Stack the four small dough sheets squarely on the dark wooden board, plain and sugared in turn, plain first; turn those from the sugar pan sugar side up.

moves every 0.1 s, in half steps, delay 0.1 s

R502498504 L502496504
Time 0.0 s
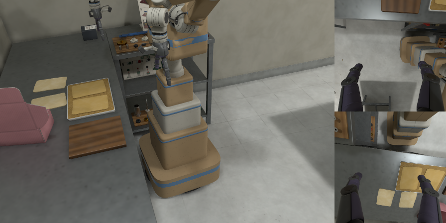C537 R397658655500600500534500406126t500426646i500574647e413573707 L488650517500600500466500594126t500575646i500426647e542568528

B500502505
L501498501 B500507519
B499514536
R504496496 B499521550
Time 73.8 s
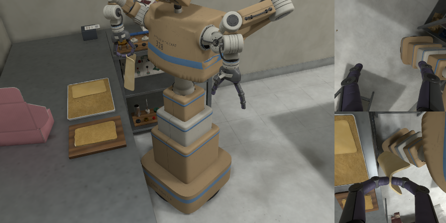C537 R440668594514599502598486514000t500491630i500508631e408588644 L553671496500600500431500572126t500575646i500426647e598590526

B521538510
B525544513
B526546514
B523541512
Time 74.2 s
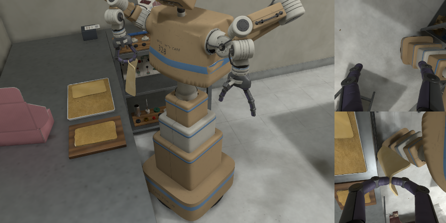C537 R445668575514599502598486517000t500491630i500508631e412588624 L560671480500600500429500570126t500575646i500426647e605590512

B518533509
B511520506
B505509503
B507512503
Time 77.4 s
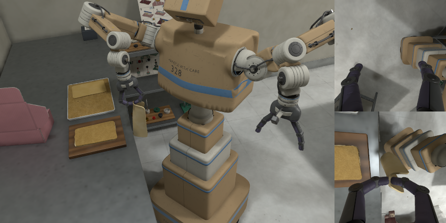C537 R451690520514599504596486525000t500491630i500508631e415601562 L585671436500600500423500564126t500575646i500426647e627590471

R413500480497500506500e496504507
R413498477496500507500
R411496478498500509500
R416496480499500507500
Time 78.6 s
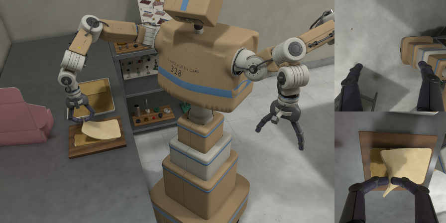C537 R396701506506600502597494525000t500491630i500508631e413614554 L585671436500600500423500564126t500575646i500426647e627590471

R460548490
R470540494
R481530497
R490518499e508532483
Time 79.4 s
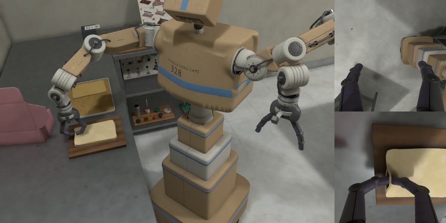C537 R385716503505600501597495525000t500491630i500508631e415630544 L585671436500600500423500564126t500575646i500426647e627590471

hold
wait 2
R503498506
hold
hold
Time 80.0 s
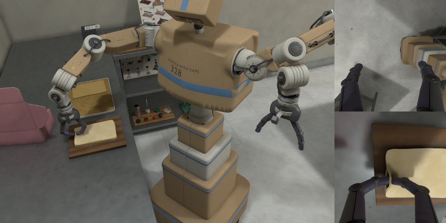C537 R386716503505600501597495525000t500491630i500508631e415630545 L585671436500600500423500564126t500575646i500426647e627590471

hold
R503498506500500506500t500505496i500490494
R503500506499502510500t500499498i500498497
R503500506498502511500t500493499i500507499
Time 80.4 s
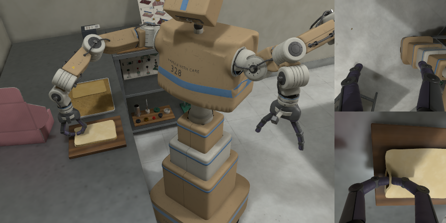C537 R386716503504600501597496525000t500491630i500508631e414629546 L585671436500600500423500564126t500575646i500426647e627590471

R500498503496500513500t500491500i500510500
R497498500496498513500t500492501i500510501
R494498500496500513500t500496501i500506501
R487498499496500513500
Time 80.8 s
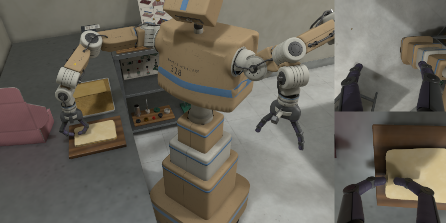C537 R385716503494600499597506525017t500482630i500516630e412627550 L585671436500600500423500564126t500575646i500426647e627590471

R480496498495500512500
R476498497495500512500
R479498497496500510500t500498500i500502500
R483496498499500507500
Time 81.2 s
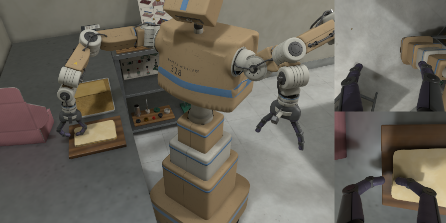C537 R381716502485599496596515524021t500481630i500518631e411627552 L585671436500600500423500564126t500575646i500426647e627590471

R486490498499500504500t500499500
R496474502
R507456507
R530444514501500499500
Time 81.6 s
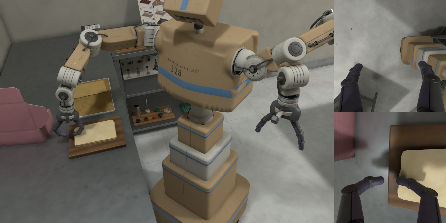C537 R378714501482598495595519524024t500480630i500520631e411626551 L585671436500600500423500564126t500575646i500426647e627590471

R551444522501498496500
R548458536503488494500
R536476547503478494500
R525492553503470494500
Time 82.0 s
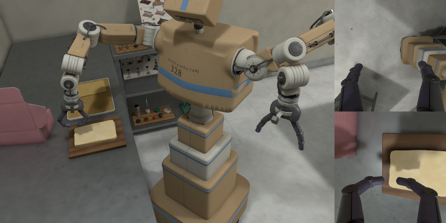C537 R386703505484599495595517528024t500480630i500520631e409618559 L585671436500600501423500564126t500575646i500426647e627590471

R518502554503464494500
R514506556504462496500
R513508560504460496500
R513508560503462494500
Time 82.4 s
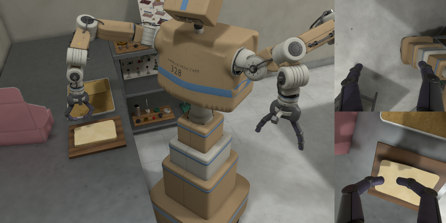C537 R391703516488599494585514551024t500480630i500520631e405617571 L585671436500600501423500564126t500575646i500426647e627590471

R512508557501462496500e492498550
R511506556503464497500
R512506552503466497500
R507504531503480497500
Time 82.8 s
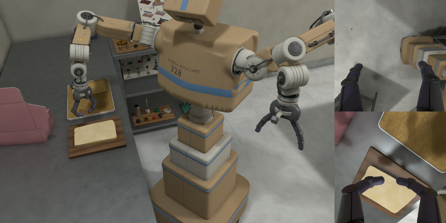C537 R394705528493599493567511574024t500480630i500520631e403617584 L585671436500600501423500564126t500575646i500426647e627590471

R502500513
hold
R501496501500500500500
B500500499
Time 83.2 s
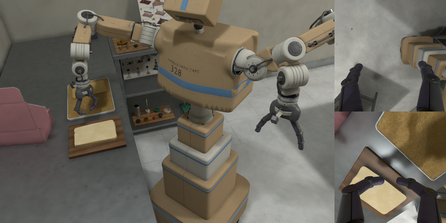C537 R395706532494600493560509579024t500480630i500520631e402617587 L585671436500600500423500564126t500575646i500426647e627590471

B501499490
B502498474
B503497458
B505495445
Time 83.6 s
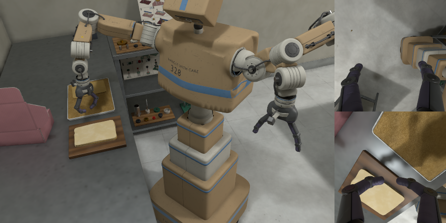C537 R394706537494600493563509577024t500480630i500520631e403617592 L580671434500600500425500567126t500575646i500426647e623590468

B505494438
B505495437
B505495442
B504496454
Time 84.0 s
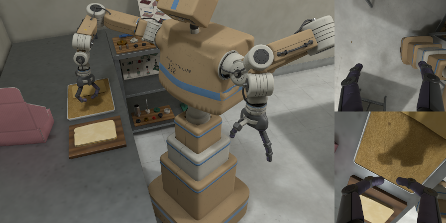C537 R390706562493600494575509565024t500480630i500520631e410617614 L556671427500600500438500579126t500575646i500426647e604590453

B502497469
B501499485
B503499487
B506498474
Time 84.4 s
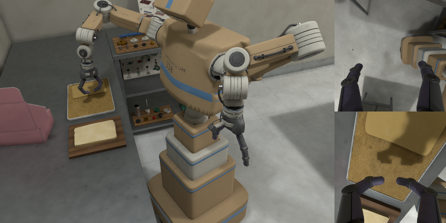C537 R391706575493600495582509557024t500480630i500520631e415617625 L542670425501600500446500584126t500575646i500426647e593590446

B509497458
B511496446
B513495437
B513495436
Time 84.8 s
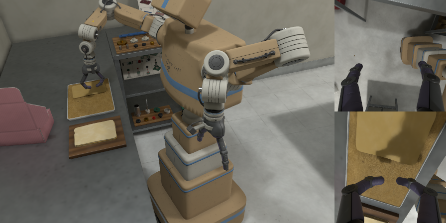C537 R391706590492600496588509547024t500480630i500520631e421617636 L524671423500600500456500590126t500575646i500426647e576590438

B512496442
B510497453
B507497465
B504498482
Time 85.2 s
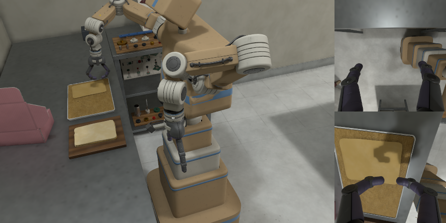C537 R394706612492600497594509532024t500480630i500520631e432617652 L496671424501600500473500596126t500575646i500426647e551590430

hold
hold
R507526501500502500500 B500500500
R512554505500504500500
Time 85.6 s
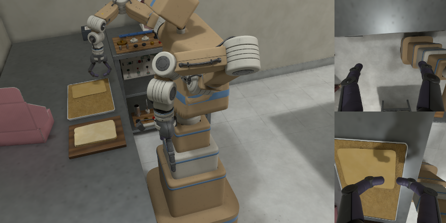C537 R395706616491600498595509528024t500480630i500520631e434617655 L492671425500600500476500597126t500575646i500426647e546590429

R509558505
R506548505e492538503
R504532504e494530503
R504518501
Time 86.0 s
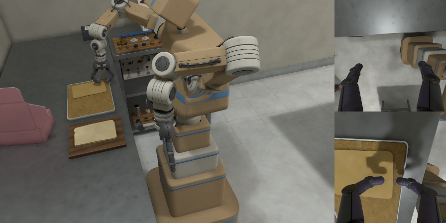C537 R397718616492600498596509527024t500480630i500520631e432624656 L491671425500600500476500597126t500575646i500426647e546590429

R501508499
R499504499
R493502499
R487498496
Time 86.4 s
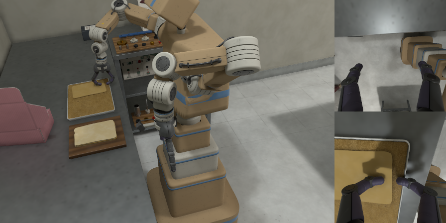C537 R397721616492600498596509527024t500480630i500520631e432626656 L491671425500600500476500597126t500575646i500426647e546590429

R483494495499500504500
R484490496498500509500t500499500
R487486496498500509500
R489482498498500509500
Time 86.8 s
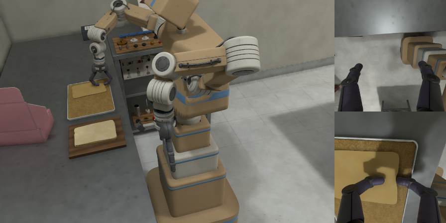C537 R393720615489599497596512527024t500480630i500520631e431626655 L491671425500600500476500597126t500575646i500426647e546590429

R491484498498500509500
R496490499
R497494500499500504500
R497494500499500504500
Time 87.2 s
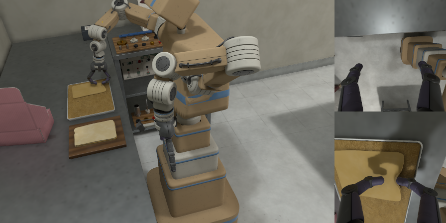C537 R391718615484599496595517526024t500479630i500520631e432626656 L491671425500600500476500597126t500575646i500426647e546590429

R497494500499500504500
R496496499
R496496499499500501500
R500496500
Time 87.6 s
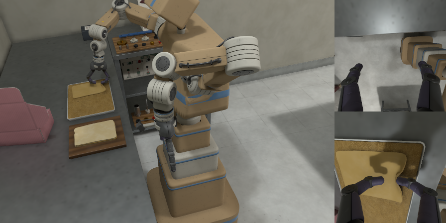C537 R390717614481598495594520526024t500479630i500520631e433626657 L491671425500600500476500597126t500575646i500426647e546590429

R514496505501500496500
R530498509504500487500
R533506508505500486500
R526514507504500487500
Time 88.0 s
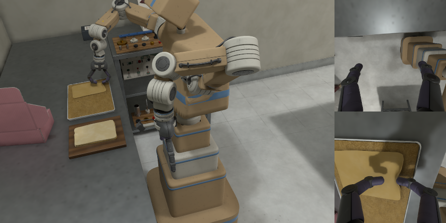C537 R392717615485599496595516527024t500479630i500520631e433625657 L491671425500600500476500597126t500575646i500426647e546590429

R514518505502500491500
R503514503
R493506499
R490500496499500504500t500505500i500495500
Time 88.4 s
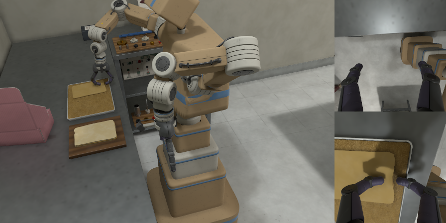C537 R396720616491600498596509527024t500479630i500520631e431627655 L491671425500600500476500597126t500575646i500426647e546590429

R491498498
R496498499497500506500i500495500
R500496500497500506500t500503500i500495500
R501496501499502504500i500495500
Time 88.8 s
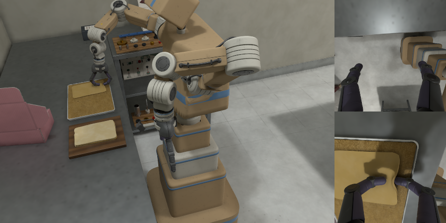C537 R393721615489599497596512527015t500484630i500516631e431627655 L491671425500600500476500597126t500575646i500426647e546590429

R504496501t500503500i500495500
Rt500503500i500495500
R504494501t500504500i500495500
R506494503t500504500i500495500
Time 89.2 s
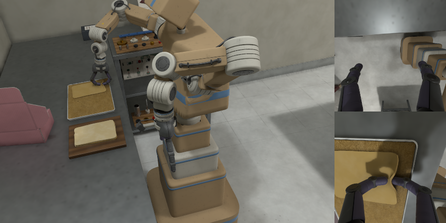C537 R394721615487599496596514526007t500487630i500510631e432627656 L491671425500600500476500597126t500575646i500426647e546590429

Rt500504500i500495500
Rt500504500i500494499
Rt500505499i500496499
Rt500503497i500494496
R503492500t500506496i500490494
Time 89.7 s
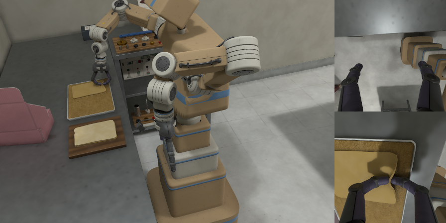C537 R394720616487599496596514526001t500490632i500508633e432627657 L491671425500600500476500597126t500575646i500426647e546590429

R504484501500500497500t500508494i500486491
R509476502501500496500
R509470502501498496500i500487492
R513468504503498494500
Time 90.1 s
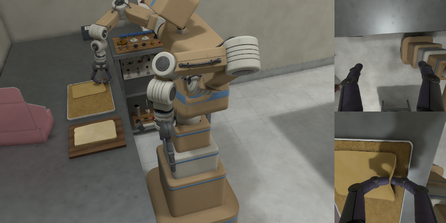C537 R395717616489599497596512526000t500490630i500507632e433626657 L491671425500600500476500597126t500575646i500426647e546590429

R513468504503500494500
R509480502
hold
hold
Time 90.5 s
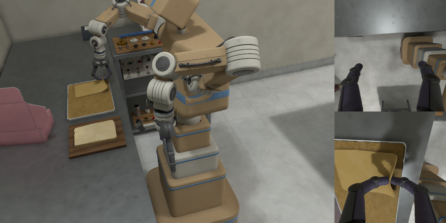C537 R397712616492600498596509526000t500490630i500507632e433623657 L491671425500600500476500597126t500575646i500426647e546590429

hold
hold
hold
R500498500
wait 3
R508464500499500501500
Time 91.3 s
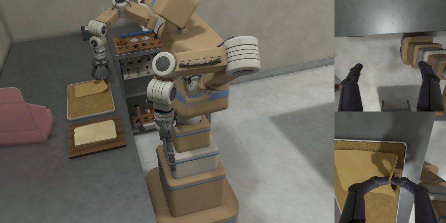C537 R397712616492600498596508526000t500490630i500507632e433623657 L491671425500600500476500597126t500575646i500426647e546590429

R514430499e517462508
R518410501499500504500e524452509
R520400499e529442507
R523398499500500503500e533434500
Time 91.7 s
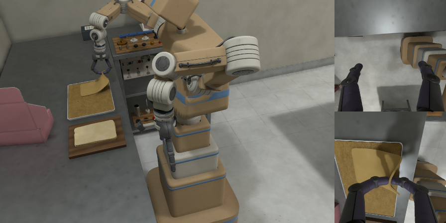C537 R399700616490599497596511526000t500490630i500507632e437616659 L491671425500600500476500597126t500575646i500426647e546590429

R528400499500500503500e540430498
R537402496e545432498
R543406485499502501500e539444495
R554426465498510496500e523452481
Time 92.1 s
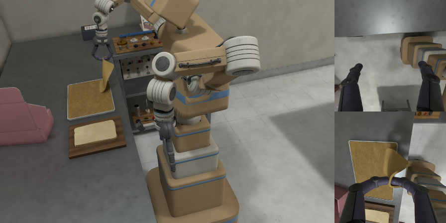C537 R405679615487599497596513526000t500490630i500507632e446602660 L491671425500600500476500597126t500575646i500426647e546590429

R558450445500518489500e512448460
R561474431501524487500e500452446
R562490421499526486500e488466443
R564496418499526483500e480476441
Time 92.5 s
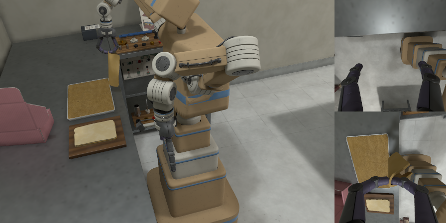C537 R416667605491600498598509515000t500490630i500507632e450592653 L491671425500600500476500597126t500575646i500426647e546590429

R566498416499528483500e479484440
R563498417498528485500e479488440
R563500417498526485500e476494440
R563500419498526485500e470502440
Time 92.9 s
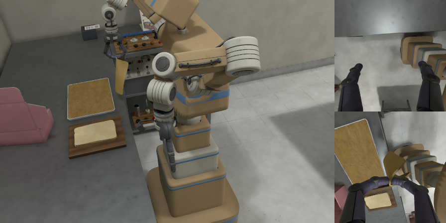C537 R430667587501600499600499494000t500490630i500507632e446587640 L491671425500600500476500597126t500575646i500426647e546590429

R560498422498526485500
R551498435497522486500
R540500450497516489500
R524500473
